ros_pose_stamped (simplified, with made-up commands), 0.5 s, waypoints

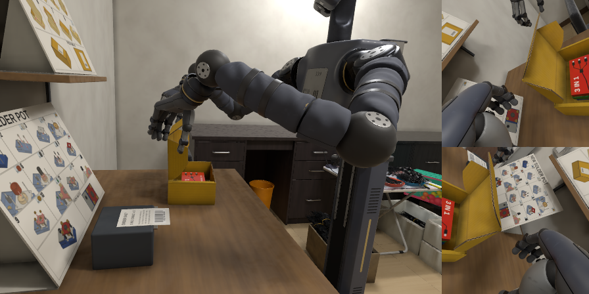R 559 -203 987, 23 -4 -97, 64 76 12, 60, tips 15 9 125, 21 84 126, 4 85 125, -13 85 122, -27 84 111. L 578 156 984, 20 -8 -98, -45 88 -16, 69, tips 15 -5 124, 21 -89 125, 4 -89 125, -12 -87 122, -27 -84 111. Base. Camera 621 859 1133, -23 -95 -22, -97 22 5
right_pose: {position: {x: 0.5587, y: -0.2029, z: 0.9873}, orientation: {x: 0.347, y: 0.930, z: 0.023, w: 0.118}}
right_gripper: {position: 0.0602}
right_thumb: {thumb_x: 0.0150, thumb_y: 0.0094, thumb_z: 0.1249}
right_index: {index_x: 0.0209, index_y: 0.0843, index_z: 0.1256}
right_middle: {middle_x: 0.0041, middle_y: 0.0849, middle_z: 0.1252}
right_ring: {ring_x: -0.0128, ring_y: 0.0850, ring_z: 0.1217}
right_little: {little_x: -0.0267, little_y: 0.0835, little_z: 0.1107}
left_pose: {position: {x: 0.5785, y: 0.1565, z: 0.9839}, orientation: {x: -0.240, y: 0.965, z: -0.062, w: 0.087}}
left_gripper: {position: 0.0694}
left_thumb: {thumb_x: 0.0151, thumb_y: -0.0046, thumb_z: 0.1242}
left_index: {index_x: 0.0209, index_y: -0.0885, index_z: 0.1250}
left_middle: {middle_x: 0.0044, middle_y: -0.0895, middle_z: 0.1249}
left_ring: {ring_x: -0.0125, ring_y: -0.0874, ring_z: 0.1218}
left_little: {little_x: -0.0270, little_y: -0.0843, little_z: 0.1105}
base: {forward: 0.0000, left: 0.0000, turn_left: 0.000}

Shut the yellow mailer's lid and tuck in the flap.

right_pose: {position: {x: 0.5546, y: -0.1302, z: 0.9673}, orientation: {x: 0.342, y: 0.932, z: 0.023, w: 0.118}}
right_thumb: {thumb_x: 0.0151, thumb_y: 0.0091, thumb_z: 0.1249}
right_index: {index_x: 0.0210, index_y: 0.0837, index_z: 0.1255}
right_middle: {middle_x: 0.0042, middle_y: 0.0851, middle_z: 0.1254}
right_ring: {ring_x: -0.0128, ring_y: 0.0848, ring_z: 0.1217}
right_little: {little_x: -0.0272, little_y: 0.0878, little_z: 0.1094}
left_pose: {position: {x: 0.5804, y: 0.0740, z: 0.9639}, orientation: {x: -0.238, y: 0.965, z: -0.059, w: 0.094}}
left_gripper: {position: 0.0584}
left_thumb: {thumb_x: 0.0150, thumb_y: -0.0098, thumb_z: 0.1247}
left_index: {index_x: 0.0208, index_y: -0.0833, index_z: 0.1251}
left_middle: {middle_x: 0.0044, middle_y: -0.0855, middle_z: 0.1249}
left_ring: {ring_x: -0.0125, ring_y: -0.0849, ring_z: 0.1217}
left_little: {little_x: -0.0279, little_y: -0.0878, little_z: 0.1094}
base: {forward: 0.0007, left: 0.0000, turn_left: 0.000}
